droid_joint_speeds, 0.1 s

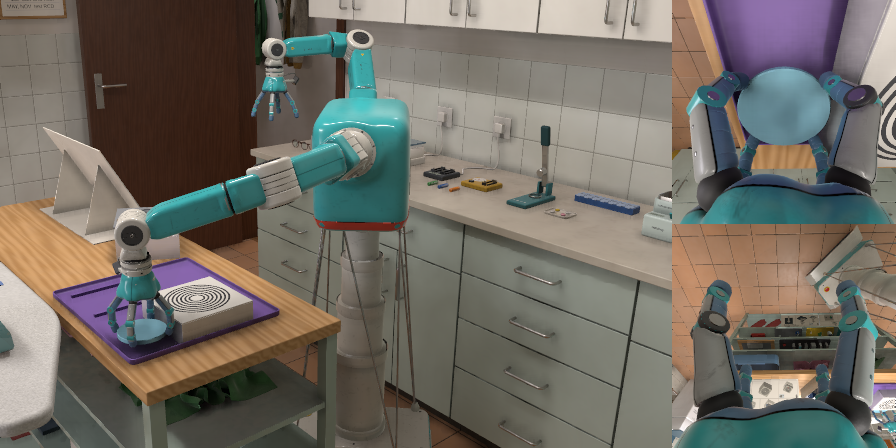R joints -1 127 15 113 -52 86 117, 326 -419 288, 0 0 -100, 0 100 0, 126, tips 0 -73 123, 72 0 123, 0 72 123, -72 0 123. L joints 52 86 -69 60 -76 74 -105, 414 674 36, 0 -1 -100, 1 -100 1, 95, tips 0 55 123, 54 0 123, 0 -54 123, -54 0 123. Torso joints 453. Base. Camera -89 1948 710, 8 -94 -32, -100 -9 1

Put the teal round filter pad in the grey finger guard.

[-0.01, 0.00, 0.00, 0.00, 0.00, 0.00, 0.00, 0.00, 0.000, 0.000, 0.000, 0.000, 0.000, 0.000, 0.000, 0.000, 0.000, 0.000, 0.000, 0.000, 0.15, 0.14, 0.06, 0.15, -0.03, 0.21, 0.09, 0.36, 0.000, 0.000, 0.000, 0.000, 0.000, 0.000, 0.000, 0.000, 0.000, 0.000, 0.000, 0.000, 0.000, 0.000, 0.000, 0.00]
